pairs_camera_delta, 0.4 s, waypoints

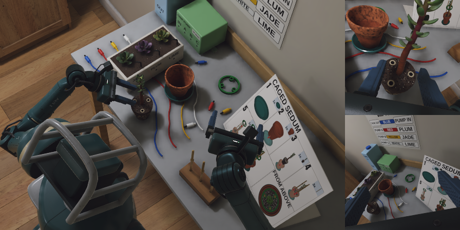R 164 20 1292, 19 -57 80, 96 30 -2, 110. L -138 -69 1752, 85 29 44, -2 85 -52, 52. Base. Camera 1623, 2 -50 -87

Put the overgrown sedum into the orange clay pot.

R: position x=+0 y=+0 z=+0 | L: position x=+32 y=+7 z=+12 rotation rx=-2.7 ry=-0.2 rz=-0.4
